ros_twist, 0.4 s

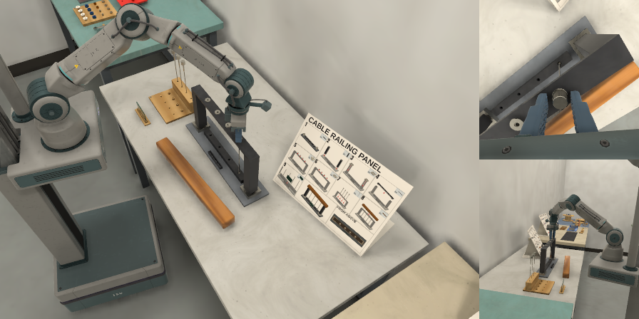R 626 -212 241, -1 0 -100, -33 -94 0, 28. Base. Camera 350 -1079 1220, 19 60 -77, 95 -31 0

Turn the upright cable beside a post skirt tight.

twist: {linear: {x: 0.000, y: -0.001, z: 0.001}, angular: {x: 0.00, y: 0.00, z: 2.18}}
gripper: {position: 0.028}
cmd_vel: {linear: {x: 0.000, y: 0.000}, angular: {z: 0.000}}
